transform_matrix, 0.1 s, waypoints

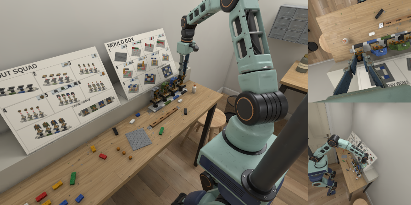R 539 -235 155, -1 1 -100, -9 100 1, 23. Base. Camera -67 512 635, 60 -51 -61, -64 -77 1
matrix: -0.996 -0.090 -0.010 0.539 -0.091 0.996 0.012 -0.235 0.008 0.013 -1.000 0.155; gripper: 0.023
base: 0.000 0.000 0.000

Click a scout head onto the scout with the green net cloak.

matrix: -0.996 -0.091 -0.009 0.539 -0.091 0.996 0.012 -0.235 0.007 0.013 -1.000 0.155
